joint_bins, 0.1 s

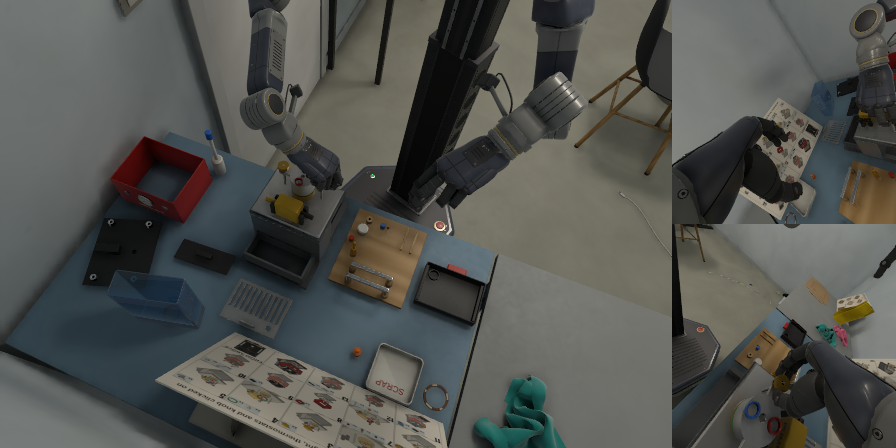R joints 14 58 -82 54 97 -70 -84, 473 14 222, -1 0 -100, -41 91 0, 19, tips 14 31 124, 24 63 125, 7 65 125, -10 40 63, -21 40 57. L joints 74 24 -52 120 47 -84 -20, 457 270 414, 25 -9 -97, -91 33 -26, 64, tips 15 -7 125, 24 -86 126, 7 -86 126, -10 -41 66, -21 -39 59. Torso joints 809. Base. Camera 898 404 1068, -38 -30 -88, -67 74 4

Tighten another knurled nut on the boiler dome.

142 122 120 150 105 149 176 10 128 128 128 128 128 128 128 128 128 128 128 128 128 128 127 128 128 128 128 128 128 128 171 128 128 128 128 128 128 128 128 128 128 128 128 128 128 128 128 128 128 128
